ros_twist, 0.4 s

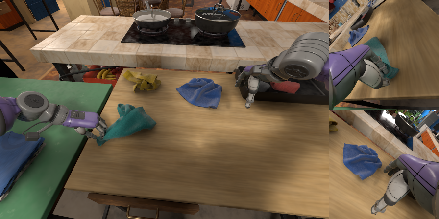R 545 -276 962, 0 0 -100, 100 -6 0, 90, tips 15 -6 124, 21 99 126, 4 99 125, -13 100 122. L 458 259 819, 2 -8 -100, -27 96 -8, 9, tips 15 -35 125, 21 -60 126, 4 -59 126, -12 -57 122. Base. Head 0 49. Camera 166 0 1305, 66 0 -75, 0 -100 0

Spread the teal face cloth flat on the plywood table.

right_twist: {linear: {x: 0.000, y: 0.000, z: 0.000}, angular: {x: 0.00, y: 0.00, z: 0.00}}
right_gripper: {position: 0.090}
right_thumb: {thumb_x: 0.000, thumb_y: 0.000, thumb_z: 0.000}
right_index: {index_x: 0.000, index_y: 0.000, index_z: 0.000}
right_middle: {middle_x: 0.000, middle_y: 0.000, middle_z: 0.000}
right_ring: {ring_x: 0.000, ring_y: 0.000, ring_z: 0.000}
left_twist: {linear: {x: 0.002, y: -0.008, z: -0.002}, angular: {x: 0.00, y: 0.00, z: 0.00}}
left_gripper: {position: 0.000}
left_thumb: {thumb_x: 0.001, thumb_y: -0.016, thumb_z: 0.000}
left_index: {index_x: 0.000, index_y: 0.016, index_z: 0.001}
left_middle: {middle_x: 0.000, middle_y: 0.020, middle_z: 0.001}
left_ring: {ring_x: 0.000, ring_y: 0.016, ring_z: 0.000}
cmd_vel: {linear: {x: 0.000, y: 0.000}, angular: {z: 0.000}}
head: {pan: 0.00, tilt: 0.00}
